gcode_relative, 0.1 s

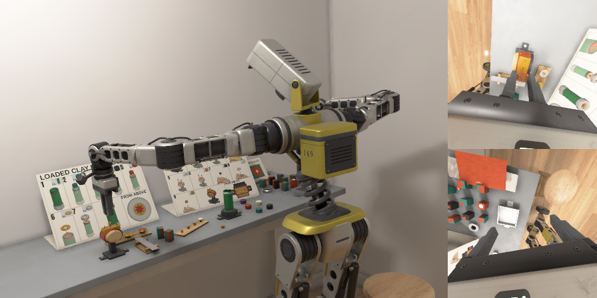R 340 -330 195, 0 0 -100, -84 -54 0, 110. L 304 665 162, 0 0 -100, 99 12 0, 23. Base. Camera -1178 1025 645, 85 -48 -20, -50 -86 -8

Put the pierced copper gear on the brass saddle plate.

T2 G91 G1 X0.0 Y0.0 Z-7.0 A0.0 B0.0 C0.0 S0.0
